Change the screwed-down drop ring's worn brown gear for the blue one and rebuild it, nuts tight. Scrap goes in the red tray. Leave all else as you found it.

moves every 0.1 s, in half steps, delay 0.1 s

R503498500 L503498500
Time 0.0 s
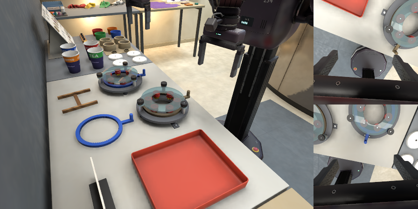C536 R480557480500600500431500573110e529485538 L549569394500600500432500573110e624489410

B502501499
L506500500 B507502495
B514504489
B522506484
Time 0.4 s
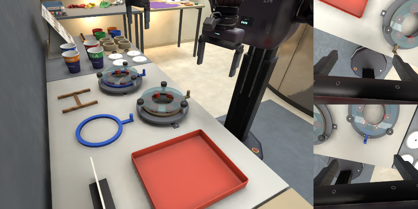C536 R479557481500600500432500573110e529485538 L547568394500600500432500574110e623489409

B528508479
B534510475
B538511472
B541512470
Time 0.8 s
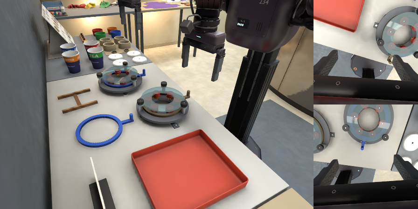C536 R470558479500600500437500578110e524485533 L531569388500600500438500578110e610490400

B543512468
B544512467
B544512467
B543512468
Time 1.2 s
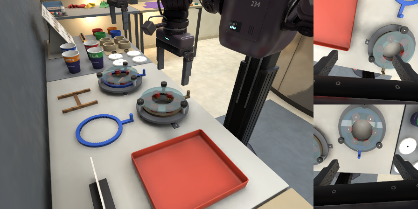C536 R457557479500600500445500584110e517485528 L509569382500600500446500584110e589489386

R506498500 B541511470
B537510473
B532509477
B526508480
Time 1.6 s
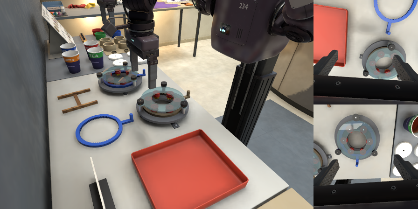C536 R445558480500600500453500588110e509485524 L488569379500600500454500589110e568489375

B520506485
B514504490
B506502495
hold
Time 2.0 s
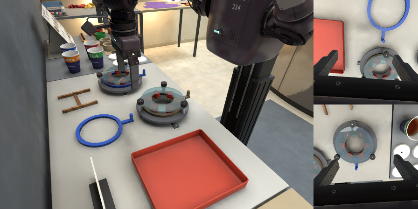C536 R440557481500600500457500590110e505485522 L479569378500600500457500590110e556489370

hold
hold
hold
hold
